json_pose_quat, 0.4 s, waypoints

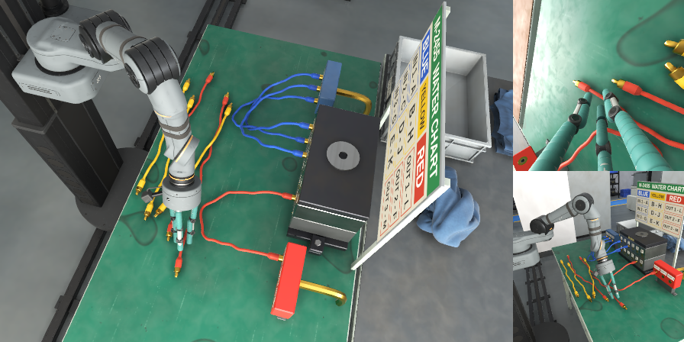R 491 -355 33, 8 -53 -85, -91 30 -27, 27. Base. Camera 717 -647 1081, -6 48 -88, 97 23 6
{"arm": {"position": [0.491, -0.355, 0.033], "rotation": [0.119, 0.536, -0.797, 0.250], "gripper": 0.027}, "base": [0.000, 0.000, 0.000]}

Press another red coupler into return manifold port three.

{"arm": {"position": [0.492, -0.347, 0.059], "rotation": [0.152, 0.519, -0.783, 0.306], "gripper": 0.033}}
